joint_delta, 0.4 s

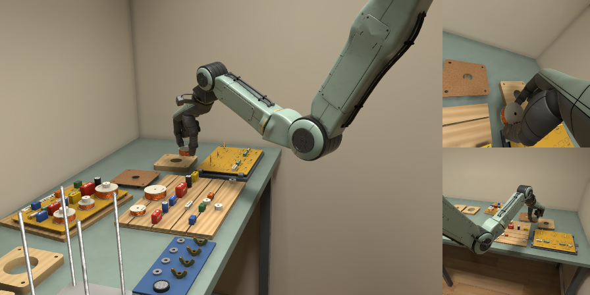R joints 19 22 93 -8 -79 13, 680 -213 98, 0 1 -100, 85 -53 -1, 27, tips 19 25 148, 19 87 150, 8 54 76, -13 51 67. Torso joints 669. Camera 57 906 503, 39 -87 -30, -91 -41 -1

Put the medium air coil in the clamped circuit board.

R599538439558532409484t501510498i501490498m500499501r500500500
